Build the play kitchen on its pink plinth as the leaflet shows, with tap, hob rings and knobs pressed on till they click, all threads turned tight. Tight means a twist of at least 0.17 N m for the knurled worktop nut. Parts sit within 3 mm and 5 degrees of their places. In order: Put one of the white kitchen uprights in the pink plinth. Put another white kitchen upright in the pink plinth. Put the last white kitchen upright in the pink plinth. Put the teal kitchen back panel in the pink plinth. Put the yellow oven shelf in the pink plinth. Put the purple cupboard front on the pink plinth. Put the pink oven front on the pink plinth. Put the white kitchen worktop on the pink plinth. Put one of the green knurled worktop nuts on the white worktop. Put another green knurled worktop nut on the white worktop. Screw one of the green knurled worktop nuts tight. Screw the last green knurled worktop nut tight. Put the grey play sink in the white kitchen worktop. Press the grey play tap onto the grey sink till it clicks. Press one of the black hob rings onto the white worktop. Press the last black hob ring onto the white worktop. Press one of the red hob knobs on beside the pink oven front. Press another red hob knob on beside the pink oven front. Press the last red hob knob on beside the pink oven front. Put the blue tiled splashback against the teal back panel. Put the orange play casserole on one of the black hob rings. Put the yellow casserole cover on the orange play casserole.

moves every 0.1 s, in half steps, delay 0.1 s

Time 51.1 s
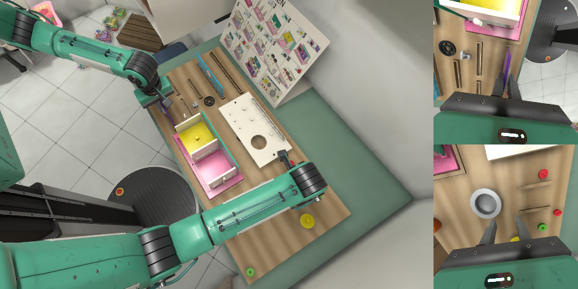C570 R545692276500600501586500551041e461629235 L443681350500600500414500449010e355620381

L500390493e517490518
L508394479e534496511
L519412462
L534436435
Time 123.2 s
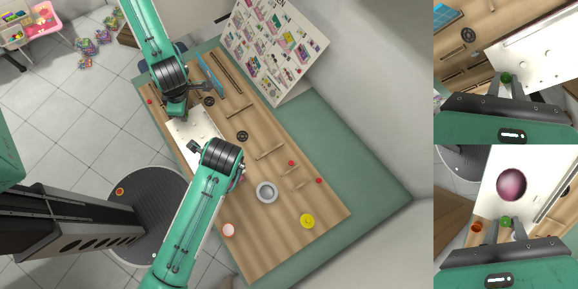C570 R497673285500600501551499586032e454626202 L464674338499600500492500400023e427564404

R498498499500616500500
R500500500500608500500
R500500500498568499500
R500500500500522497495
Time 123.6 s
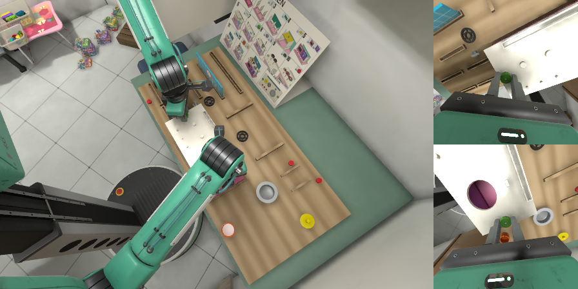C570 R497673285499600501599500517024e434631216 L464674338500600500492500400023e427564404

R500500497501504498500
hold
hold
hold
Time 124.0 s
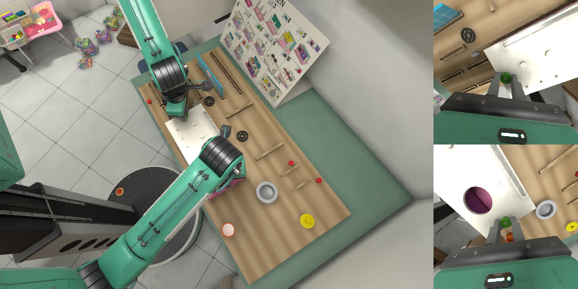C570 R497673285500600501600500507023e432631218 L464674338500600500492500400023e427564404

R500498500500544500500e478502533 L498496499500544500500
R500498500500588500500 L498496499500588500500
R500498500500602500500e437498583 L498496499500604500500
R498498499500596500500 L498496499500598500500
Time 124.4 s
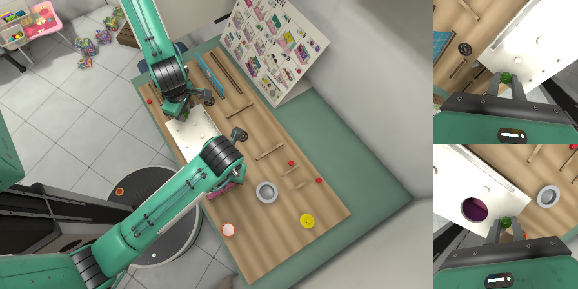C570 R497673285500600501594501466024e426632225 L465673338500600500451500413024e430561402

R498498499498560499500 L498496499500560500500
hold
R500498497500504500500
hold
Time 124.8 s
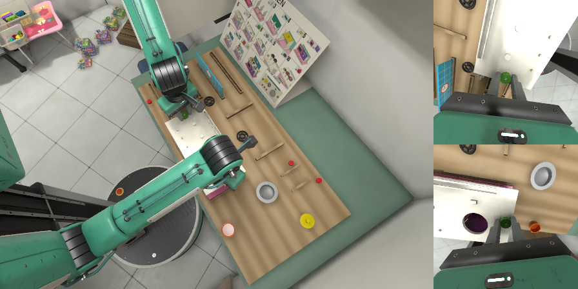C570 R497673285500600501576500435023e418631237 L464673338500600500424500435023e434556400

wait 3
L498496499
hold
hold
R498498499500500500510 L498496499500502500510
R498498499500500500509 L498496499500502500509
hold
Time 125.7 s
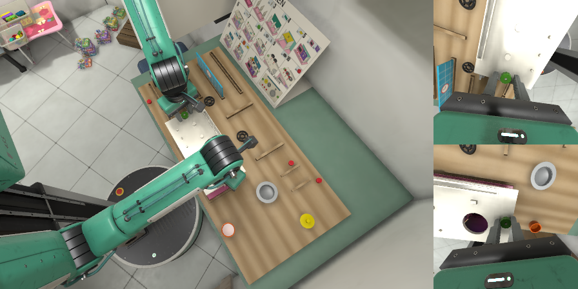C570 R497673285500600501576501435023e418631237 L465673338500600500423500436033e434556400

hold
hold
hold
L498498499
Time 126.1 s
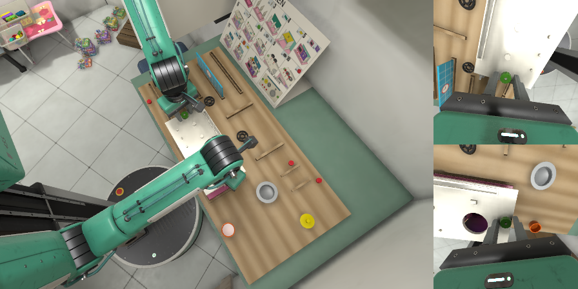C570 R497673285500600501576501435032e418631237 L465673338500600500423500436032e434556400

hold
R498486499 L498486499500498500500
R501462498e512502501 L498462499
R518456496500490500514e527504508 L499458504501484498500
R548474489500470500500e549506512 L499474512500458500500
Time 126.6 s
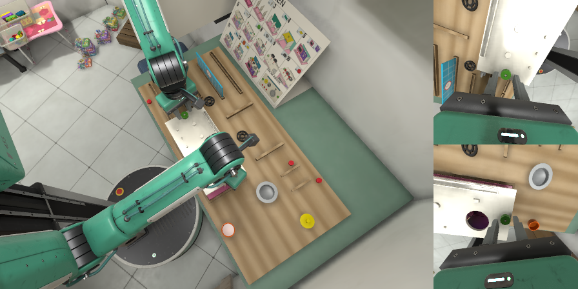C570 R498668285500600501576500436032e419631237 L465668338500600500425500434032e434553401

R582492484500450500537e586510492 L501490518500438500500
R607502481500434500500e622508464 L503496522500428500500
R612520477500432500540e625500454 L503500522500424500500
R597548478500442500540e601492459 L503500522500424500500
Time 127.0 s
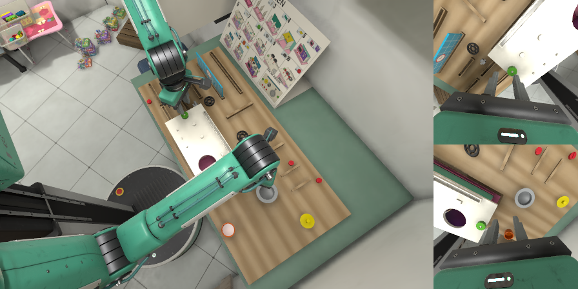C570 R518667282500600500596500472033e437632234 L465666343500600500464500407032e429554406

R569578485501456498540e569492472 L500498523500424500497
R540600493501472498524e538494486 L499498524500424500497e474516515
R518598496501486498500e520496497 L499498524500424500500e475516514
R503576500e508498503 L499500524500424500500e472518514
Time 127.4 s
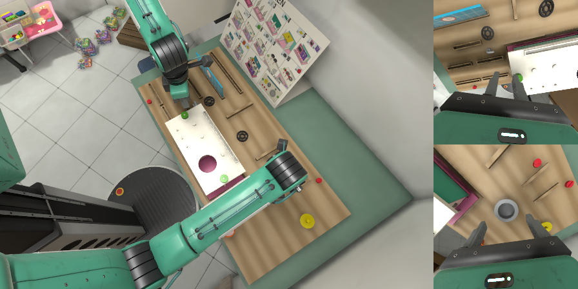C570 R532686279500600500600500501088e453631228 L466666348500600500522500403029e422558410

R497546500 L502500524500424500500
R496518499 L502500524501424498500
L502502521501424498500
L500504523500424500500
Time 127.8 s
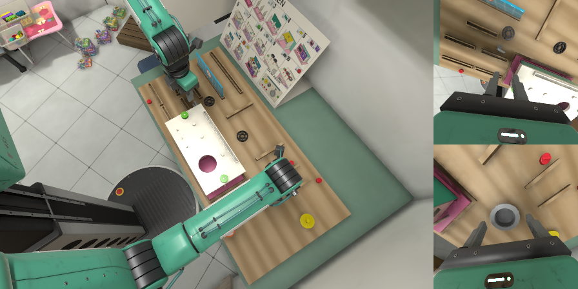C570 R532694278500600501600500501088e454631228 L467666353500600500573500432029e415562413

R497498500 L502508524500424500500
L502514524500424500500e478522503
L502520524500424500500e479524502
L502528524500424500500e480532497
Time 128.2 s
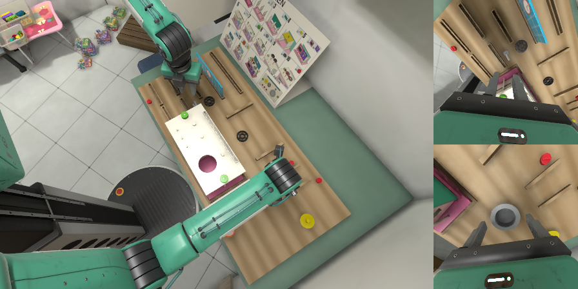C570 R532694279500600501600500501088e453630228 L468669358500600500599500484029e409568415

L502546521500428500500e483542490
L503570520501434498500e486552479
L499576514501450498500e492552474
L500562507501476498500
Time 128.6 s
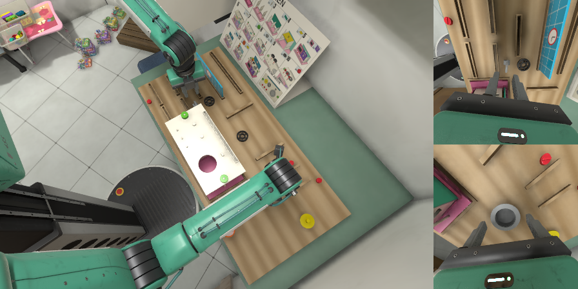C570 R532694279500600501600500501088e453631228 L468682363499600500593500536029e405577413

L499540502500492500500
hold
L498500499
L498498499
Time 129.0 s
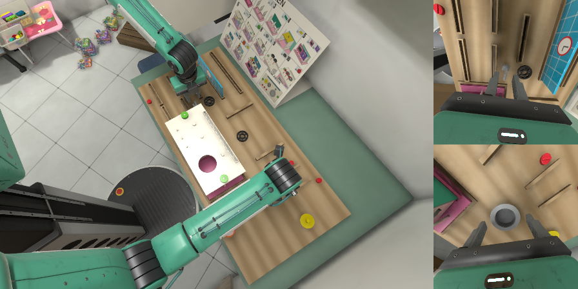C570 R532694279500600501600500501088e453631228 L468689364499600500591501542029e405583409

hold
hold
hold
L498500499
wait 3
R497514500
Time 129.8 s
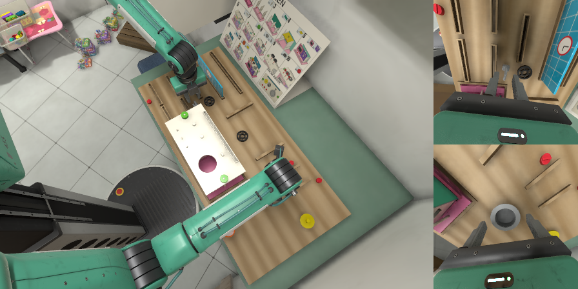C570 R532694279500600501600500501088e453631228 L468689364499600500591500542029e405583409

R497526500
R498518499 L498498499
R498508499500498500460
R498502499500498500460
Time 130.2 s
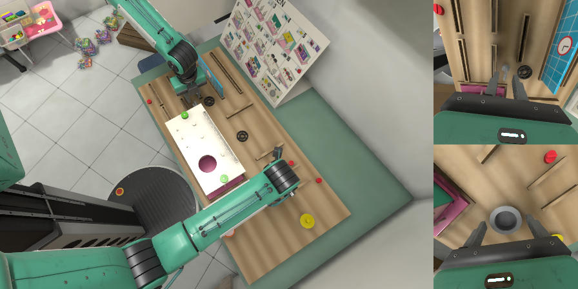C570 R532698279500600501600500501088e453631228 L469689364499600500591500542029e405583409

R498498499500500500460
R498498499500500500490
R498492499500500500490
R498462499500500500490
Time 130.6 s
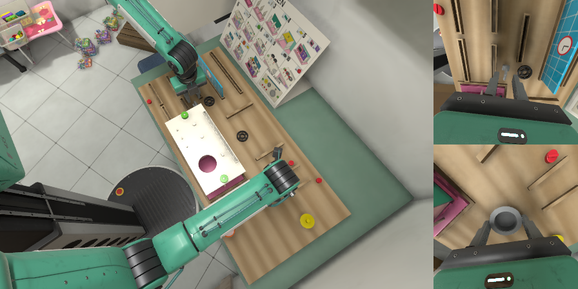C570 R532699279500600501600500502069e454631228 L468689364499600500591500542029e405583409

R497426500
R490400503
R481386506e498500496
R458390513e488502499
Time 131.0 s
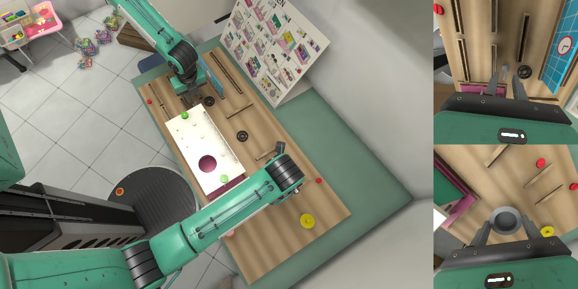C570 R531684279500600501600500502069e453631228 L469689364499600500591500542029e405583409

R432406524e471506508
R406434535e449508514
R392462541e435506513
R384484545e426504512
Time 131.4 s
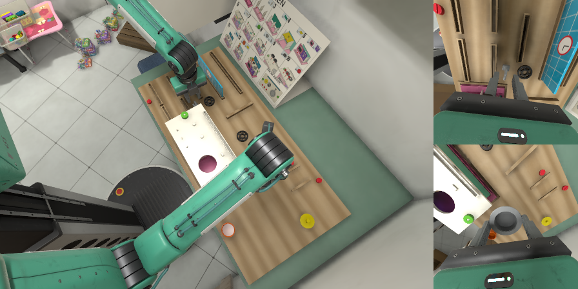C570 R518664284500600501600500502069e445632228 L469689364499600500591501542029e405583409

R384496545e422500511
R393500539502502501500e428498509
R409504534
R440516523
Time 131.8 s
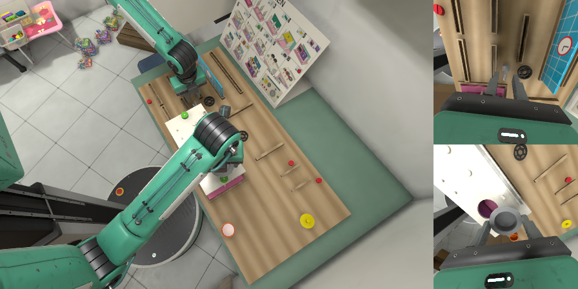C570 R493662294500600501600500501069e428632230 L468689364500600500591500542029e405583409

R469524512
R488518503
hold
R500500497
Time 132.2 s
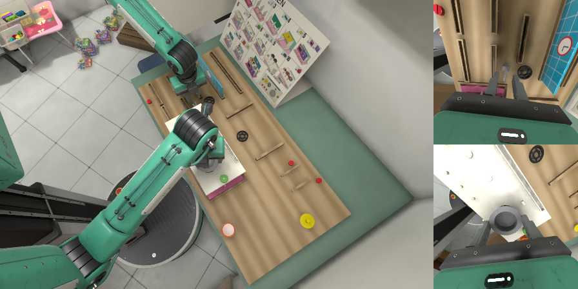C570 R484666297500600501600500501069e422631230 L468689364500600500591500542029e405583409

hold
hold
hold
R498504499 L498524499
R498508499 L497550500
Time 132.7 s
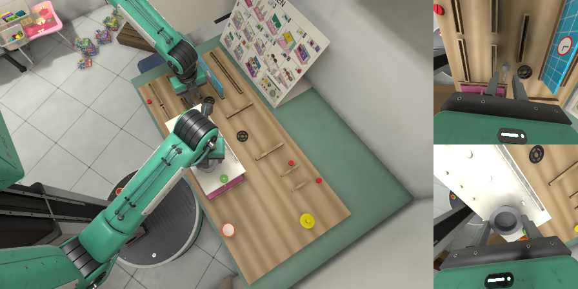C570 R484666297500600501600500501069e422631230 L468689364500600500591500542029e405583409

R500510497 L498558499
R500512497 L498552499
R498516499 L498534499
R498518499 L498514499
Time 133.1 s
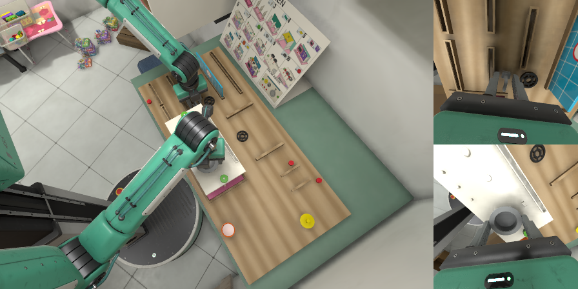C570 R484669297500600501600500501069e421631230 L468701364499600500591501542029e406589404

R498518499
R498518499
hold
hold
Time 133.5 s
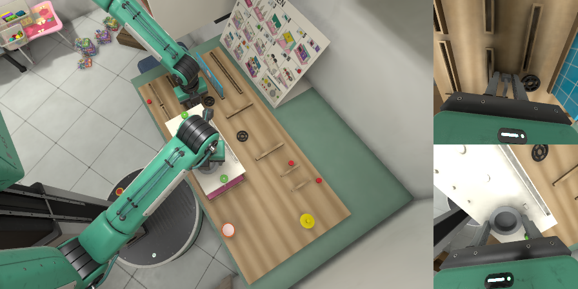C570 R484673297500600501600500501069e421631229 L468703364500600500591500542029e406591403

hold
L498498499500500500471
hold
hold
hold
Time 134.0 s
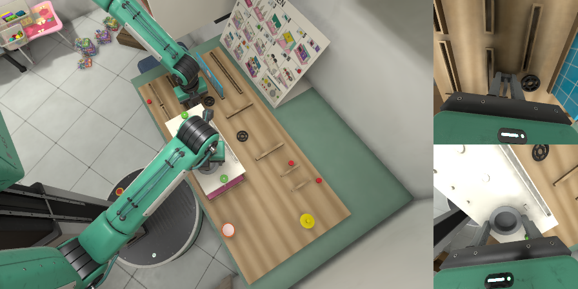C570 R484673297500600501600500501069e421631229 L468703364500600500591500542019e406590403

hold
hold
R500500497500500500511
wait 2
R498498499
